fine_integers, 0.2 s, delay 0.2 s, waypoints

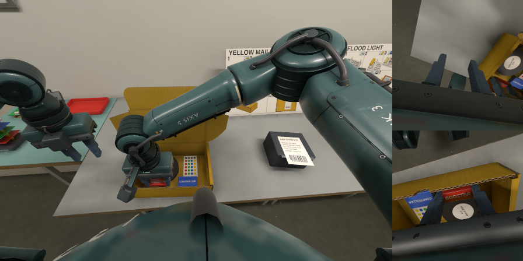R 289 127 851, 0 -2 -100, -8 100 -2, 49. L 318 311 939, 1 1 -100, 32 -95 -1, 40. Base. Head 3 46. Camera 110 4 1261, 70 3 -72, 5 -100 0
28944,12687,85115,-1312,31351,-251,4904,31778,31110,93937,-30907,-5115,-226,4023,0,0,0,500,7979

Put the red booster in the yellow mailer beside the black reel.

29001,12684,81628,-1267,31339,-230,5904,31800,31087,93916,-30910,-5119,-227,4023,-5,0,0,354,7947
